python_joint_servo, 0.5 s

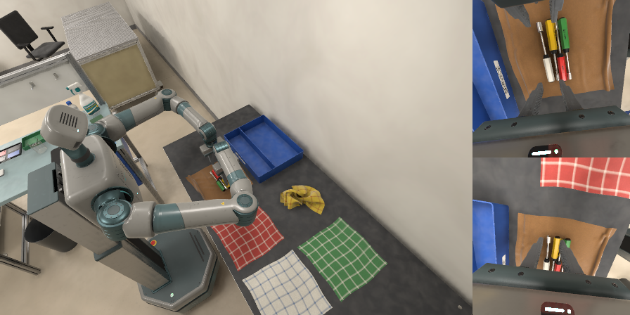R joints 76 25 -91 106 75 -87 -9, 544 -65 60, 0 0 -100, -100 0 0, 43. L joints 78 28 -94 108 77 -84 -9, 544 86 60, 0 0 -100, -100 0 0, 43. Torso joints 751. Base. Camera 322 -797 1150, 23 60 -77, 85 -50 -13
right.servo_j([1.319, 0.441, -1.583, 1.855, 1.315, -1.519, -0.153])
right.gripper.move(0.043)
left.servo_j([1.364, 0.487, -1.644, 1.881, 1.341, -1.465, -0.160])
left.gripper.move(0.043)
torso.move(0.751)
base.move(0.000, 0.000, 0.000)

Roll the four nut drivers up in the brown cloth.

right.servo_j([1.341, 0.387, -1.577, 1.590, 1.350, -1.477, -0.363])
right.gripper.move(0.032)
left.servo_j([1.381, 0.432, -1.641, 1.628, 1.382, -1.431, -0.357])
left.gripper.move(0.032)
torso.move(0.750)
